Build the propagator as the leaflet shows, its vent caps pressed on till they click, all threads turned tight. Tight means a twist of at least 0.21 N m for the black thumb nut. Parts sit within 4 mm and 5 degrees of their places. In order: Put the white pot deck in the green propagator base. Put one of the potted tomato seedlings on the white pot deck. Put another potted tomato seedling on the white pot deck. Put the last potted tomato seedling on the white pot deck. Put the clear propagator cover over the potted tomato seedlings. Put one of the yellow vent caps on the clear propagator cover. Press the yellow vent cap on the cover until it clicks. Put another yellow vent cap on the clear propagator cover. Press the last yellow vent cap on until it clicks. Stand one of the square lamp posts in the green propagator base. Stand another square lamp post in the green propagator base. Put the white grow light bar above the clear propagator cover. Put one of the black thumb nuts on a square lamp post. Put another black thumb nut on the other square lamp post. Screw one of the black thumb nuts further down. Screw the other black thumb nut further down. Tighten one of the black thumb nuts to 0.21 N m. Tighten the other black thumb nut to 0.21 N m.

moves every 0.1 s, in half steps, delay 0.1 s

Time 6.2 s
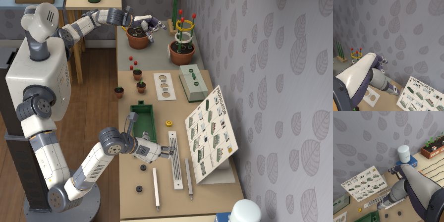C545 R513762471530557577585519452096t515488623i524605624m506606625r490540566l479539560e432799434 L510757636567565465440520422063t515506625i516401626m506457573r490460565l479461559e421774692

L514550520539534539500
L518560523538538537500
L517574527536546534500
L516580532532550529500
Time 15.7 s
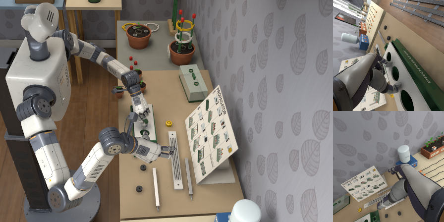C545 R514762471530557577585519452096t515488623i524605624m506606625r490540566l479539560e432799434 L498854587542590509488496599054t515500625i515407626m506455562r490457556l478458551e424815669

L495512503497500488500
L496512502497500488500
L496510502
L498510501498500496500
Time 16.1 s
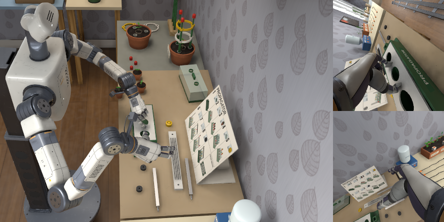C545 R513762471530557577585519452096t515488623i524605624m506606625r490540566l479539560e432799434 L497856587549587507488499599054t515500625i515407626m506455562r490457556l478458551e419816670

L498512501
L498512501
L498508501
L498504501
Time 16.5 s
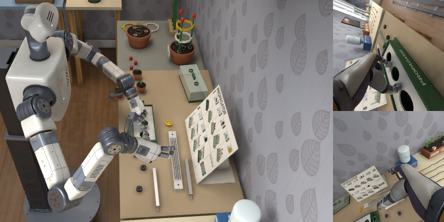C545 R513762471530557576585519452096t515488623i524605624m506606625r490540566l479539560e432799434 L496858588550586506488500599054t514500625i515407626m506455562r490457556l478458551e418816670

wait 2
Lt501486501i501513501
Lt500496500i500504500
Lt500501500i500499500
Lt500504500i500497500
Lt500506500i500495500m500500501
Lt500506500i500495500m500501505r500500503l500501501
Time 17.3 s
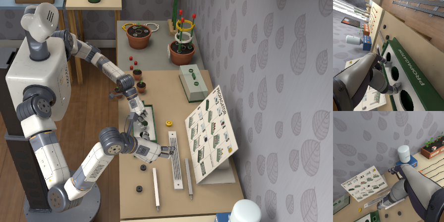C545 R513762471530557577585519452096t515488623i524605624m506606625r490540566l479539560e432799434 L496859588550586506488500599059t514503624i515403626m506455562r490457556l478458551e418816670

Lm500501506r500502506l501502505
Lm500500506r500501504l500502504
Lt501500500m500500506r500502506l501501506
L500496500m500500505
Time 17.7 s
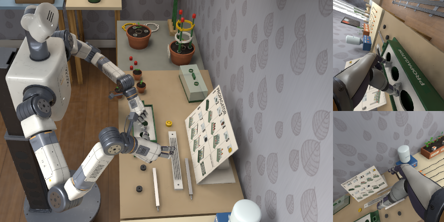C545 R513762471530557577585519452096t515488623i524605624m506606625r490540566l479539560e432799434 L496859588550586506488500599065t514508624i515400626m506456569r490458561l478460555e418816670

L501490502m500501504r500502503l501500504
L497474508r500500502
L492460515497494504500
L484454532486482513500r500500501
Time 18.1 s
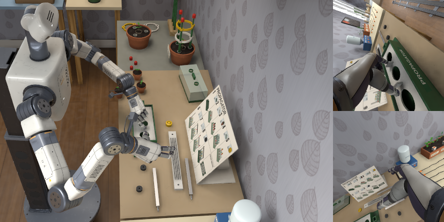C545 R514762471530557577585519452096t515488623i524605624m506606625r490540566l479539560e432799434 L496855589550587506487500599064t515508624i515400626m506457574r490460565l479461559e418814672

L477460549477470522500
L468470567471462527500e443456547
L461480576470458530500e433442554
L459490582471456532500
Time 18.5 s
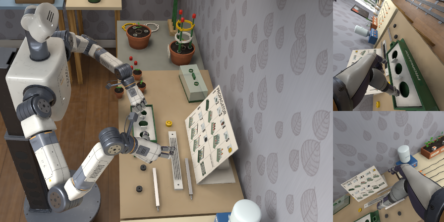C545 R514762471530557577585519452096t515488623i524605624m506606625r490540566l479539560e432799434 L490848600534594500464513593064t515508624i515400626m506457574r490460566l479461560e407804682

L460498583470456530500
L460502583470456530500
L462502578474458528500e474364548
L471502560482466522500e507362537
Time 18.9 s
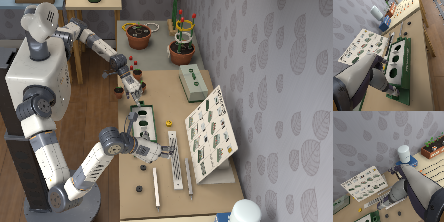C545 R513762471530557577585519452096t515488623i524605624m506606625r490540566l479539560e432799434 L480847616515598487434520572064t515508624i515400626m506457574r490460566l479461560e397781693

L480502545487476515500e539366521
L484502532490482511500
L482502531490482511500
L479502535488482512500
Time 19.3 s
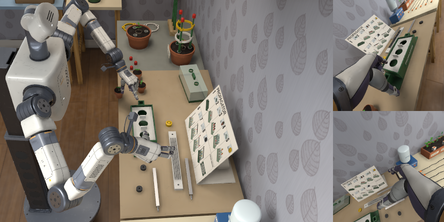C545 R514762471530557576585519452096t515488623i524605624m506606625r490540566l479539560e432799434 L475847625507598479421518558064t515508624i515400626m506457574r490460566l479461560e405757696

L480500541488480512500
L476502543488480512500
L475502541490478511500
L477502540490478511500
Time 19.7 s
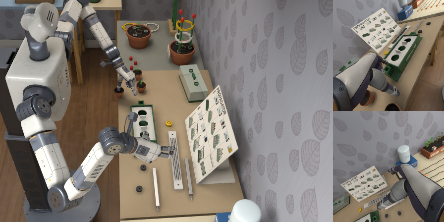C545 R513762471530557577585519452096t515488623i524605624m506606625r490540566l479539560e432799434 L471847633503596471412516544064t515508624i515400626m506457574r490460566l479461560e401749696

L473508546489476514500
L462522565485466520500
L461528572484460521500e483480497
L469528559485462519500e484496499
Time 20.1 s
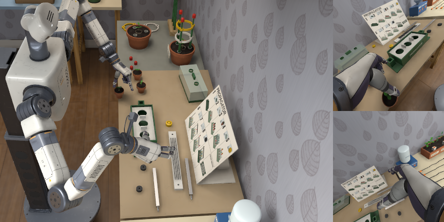C545 R514762471530557577585519452096t515488623i524605624m506606625r490540566l479539560e432799434 L464850644499593463403508523064t515508624i515400626m506457574r490460566l479461560e398744695

L478526542489470514500
L483522528492476511500
L489516519495486507500
L495508509499494503500
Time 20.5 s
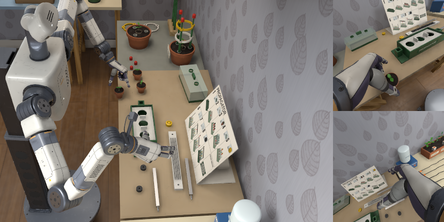C545 R513762471530557577585519452096t515488623i524605624m506606625r490540566l479539560e432799434 L459855652499589455400500502064t515508624i515400626m506457574r490460566l479461560e396745695

hold
L500500500500500500500
hold
hold
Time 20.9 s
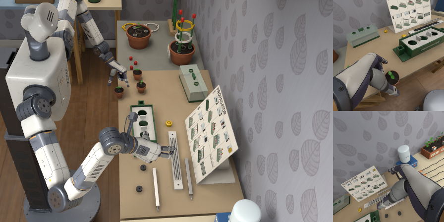C545 R513762471530557577585519452096t515488623i524605624m506606625r490540566l479539560e432799434 L459855653499589455400500501064t515508624i515400626m506457574r490460566l479461560e396745695

hold
L500518496t500489500i501508500
L500536496t500488500i501509500
L501542497t500489500i500509500
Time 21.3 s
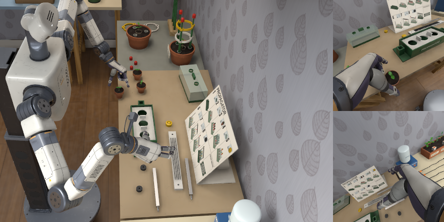C545 R513762471530557577585519452096t515488623i524605624m506606625r490540566l479539560e432799434 L459858652499589454400499501056t515502625i515405626m506457574r490460566l479461560e397748696

L500538500t500490499i500509499
L500524500t500488500i500510500
L500512500t500489500i500510500
Lt500497500i500502500
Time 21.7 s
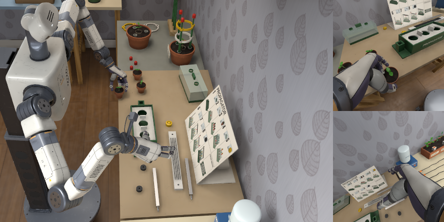C545 R514762471530557576585519452096t515488623i524605624m506606625r490540566l479539560e432799434 L459864652499589454400500501036t515488624i515417626m506457574r490460566l479461560e398753696

Lt500494500i500506500m500500498r500500498l500500498
L499502503t500490499i501510499m500500497r500500497
Lm500500497r500500497l501500497
Lt500488499i501512499m500500497r500500497
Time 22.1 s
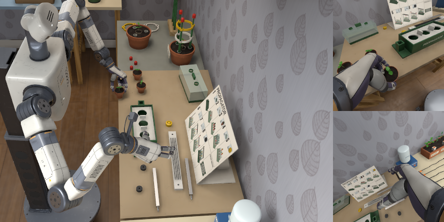C545 R513762471530557577585519452096t515488623i524605624m506606625r490540566l479539560e432799434 L459865652499589455400500501033t516486624i516419626m506457571r490460563l479460557e398753696

Lm500500497r500500497l501499498
Lm500500497r500500497l500500498
Lm500500497r500500497l500500498
hold
L500500500m500500497r500499497l500499498
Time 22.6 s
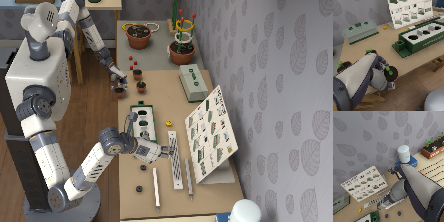C545 R513762471530557577585519452096t515488623i524605624m506606625r490540566l479539560e432799434 L459865652499589455400500501033t516485625i516419626m506457567r490460559l479460554e398753696

L500494500
L500474500
L502450499m500499498r500499499l500499498
L502422499500502500500
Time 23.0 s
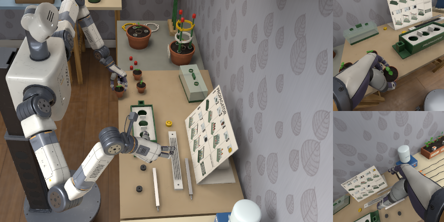C545 R514762471530557576585519452096t515488623i524605624m506606625r490540566l479539560e432799434 L459860653499589455400499501033t515485625i515419626m506456564r490459557l478459552e397749696

L504402494500506500500
L517404465500510500500t501488498m500499499r499499499
L531418432498514501500
L544446408498514501500
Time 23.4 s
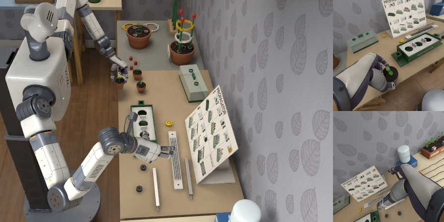C545 R513762471530557576585519452096t515488623i524605624m506606625r490540566l479539560e432799434 L462841646496589455400499507033t515485624i515419626m506455563r490458556l478458551e397733693

L552472395500514500500
L554490387499514498500
L553496388499514498500
L554498387498514501500
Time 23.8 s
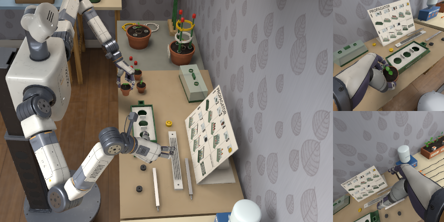C545 R513762471530557576585519452096t515488623i524605624m506606625r490540566l479539560e432799434 L473837623492589456402499517033t515485624i515419626m506455562r490458556l478458551e402750696

L555498389500514500500
L556498386500516500500
L554500387499516498500
L555502385499516498500
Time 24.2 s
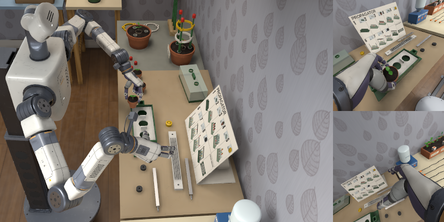C545 R513762471530557576585519452096t515488623i524605624m506606625r490540566l479539560e432799434 L485837600487589456404499528033t515485624i515419626m506455562r490458556l478458551e412789689

L554504385500514500500
L551512389500512500500
L547522395500512500500
L538536417502510499500
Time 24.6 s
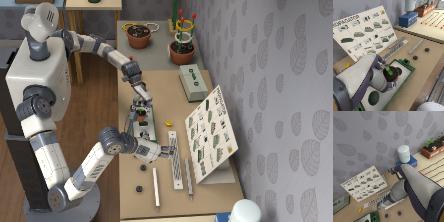C545 R514762471530557576585519452096t515488623i524605624m506606625r490540566l479539560e432799434 L496839577482589458407499538033t515485624i515419626m506455562r490458556l478458551e430809671

L526546443501506497500
L514546469499504498500
L505540487
L503522496
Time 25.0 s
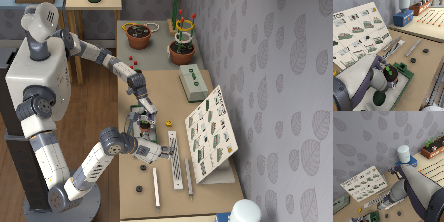C545 R513762471530557576585519452096t515488623i524605624m506606625r490540566l479539560e432799434 L500848569481589459409499541033t515485624i515419626m506455562r490458556l478458551e434815663

L500508500500500500500
hold
hold
L498504501
L496510502
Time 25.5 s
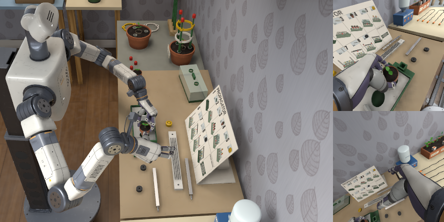C545 R513762471530557577585519452096t515488623i524605624m506606625r490540566l479539560e432799434 L500849569481589459409500541033t515485624i515419626m506455562r490458556l478458551e434815663

L496522502
L498534501
L500540500
L500540500
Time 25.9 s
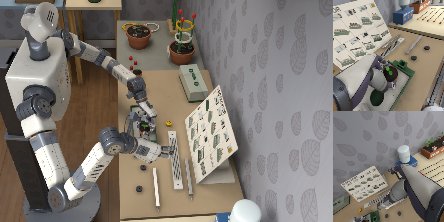C545 R513762471530557577585519452096t515488623i524605624m506606625r490540566l479539560e432799434 L499855569481589459409499541033t515485624i515419626m506455562r490458556l478458551e432817662

L500526500
L500514500
L500504500t502489499r500499499
hold
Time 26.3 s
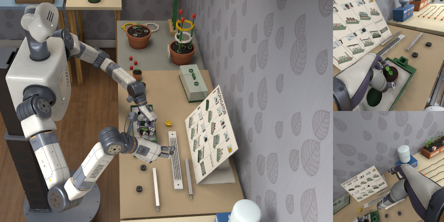C545 R513762471530557576585519452096t515488623i524605624m506606625r490540566l479539560e432799434 L499860569481589459409499541033t515485624i515419626m506455562r490458556l478458551e431818661

hold
Lt501491499i500509499
Lt500497500i500503500
Lt499501500i500499500
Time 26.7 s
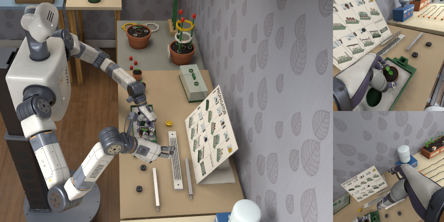C545 R513762471530557576585519452096t515488623i524605624m506606625r490540566l479539560e432799434 L499860569481589459409500541034t516486624i515419626m506455562r490457556l478458551e431818662

Lt500503500i501497500
Lt500505500i501495500
Lt500518500i500483500m500501505r500502504l500501504
Lt499515500i499487500m500502507r500501503l500501503
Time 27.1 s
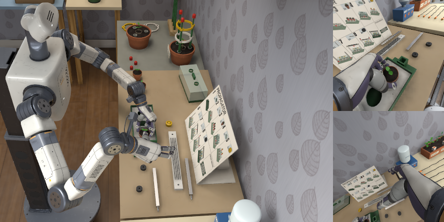C545 R513762471530557576585519452096t515488623i524605624m506606625r490540566l479539560e432799434 L499860569481589459409500541040t516490625i516414626m506455563r490457556l478458551e431818662

Lm500501508r500502507l501502506
L500498500m500500506r500501504l501501503
L500496500m500500505l500500503
L501492502r500500502l500500502
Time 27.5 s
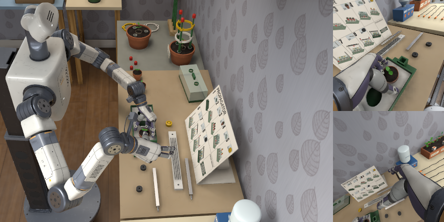C545 R513762471530557576585519452096t515488623i524605624m506606625r490540566l479539560e432799434 L499860569481589459409499541059t515503624i515403626m506456572r490460562l478460557e431818662

L499476507r500500502
L498460519r500500502e505478524
L496452546500498500500r500500502l501500501e493462546
L495456578500496500500r500500502
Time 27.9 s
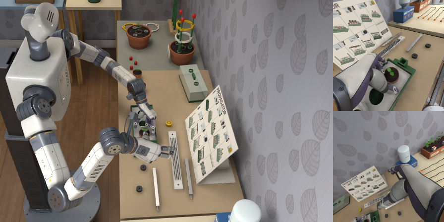C545 R513762471530557577585519452096t515488623i524605624m506606625r490540566l479539560e432799434 L499854572481589459409500541059t515503624i515403626m506457574r490460564l478460558e431814667

L492468604500494500500
L489484616500494500500
L489494621500492500500
L490498622500492500500
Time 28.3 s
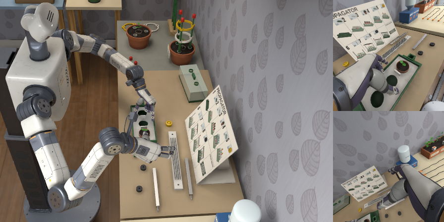C545 R513762471530557577585519452096t515488623i524605624m506606625r490540566l479539560e432799434 L497848594483589458407500537059t515503624i515403626m506457574r490460566l479460559e421800682

L489500621498492501500
L490500622500492500500
L490500622500490500500
L490500622500490500500
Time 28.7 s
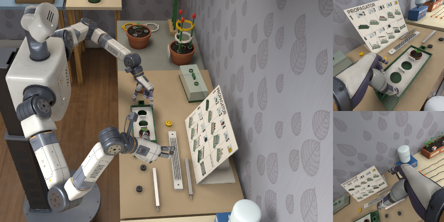C545 R513762471530557577585519452096t515488623i524605624m506606625r490540566l479539560e432799434 L495848619486589457405500531059t515503624i515403626m506457574r490460566l479460559e410783692

L490504622500492500500
L489506621500492500500
L491512615500492500500
L491518611500494500500
